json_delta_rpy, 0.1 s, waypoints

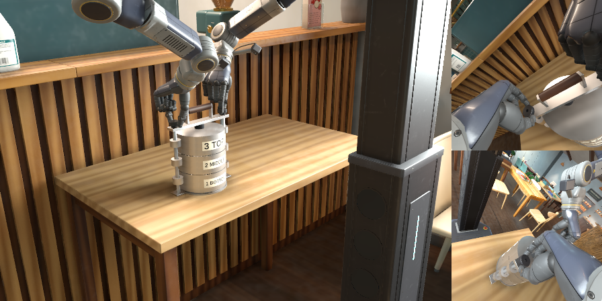R 482 -91 218, -7 9 -99, -58 80 11, 11, tips 14 29 124, 15 65 125, 6 44 66, -10 41 58, -21 40 53. L 487 81 218, 12 1 -99, -99 -7 -12, 12, tips 16 -27 124, 15 -64 125, 7 -44 65, -10 -41 58, -22 -41 53. Base. Camera -528 814 579, 70 -63 -34, -68 -74 -2

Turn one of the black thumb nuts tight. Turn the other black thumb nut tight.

{"right": {"position": {"x": 0.7, "y": 0.5, "z": 0.2}, "rotation": {"roll": 0.2, "pitch": -0.2, "yaw": -34.7}, "grip": 0.00, "thumb": {"thumb_x": 2.0, "thumb_y": 16.2, "thumb_z": -4.6}, "index": {"index_x": 3.0, "index_y": -19.5, "index_z": -6.7}, "middle": {"middle_x": 0.0, "middle_y": 0.0, "middle_z": -2.4}, "ring": {"ring_x": -0.1, "ring_y": 0.1, "ring_z": -0.2}, "little": {"little_x": 0.2, "little_y": 0.5, "little_z": -1.1}}, "left": {"position": {"x": 0.2, "y": 0.6, "z": 0.2}, "rotation": {"roll": -0.1, "pitch": 0.0, "yaw": -34.6}, "grip": 0.00, "thumb": {"thumb_x": -0.2, "thumb_y": -19.5, "thumb_z": -5.5}, "index": {"index_x": 3.0, "index_y": 15.5, "index_z": -5.0}, "middle": {"middle_x": 0.0, "middle_y": -1.0, "middle_z": -2.0}, "ring": {"ring_x": -0.5, "ring_y": -0.8, "ring_z": -1.2}, "little": {"little_x": 0.2, "little_y": -0.4, "little_z": -0.7}}}
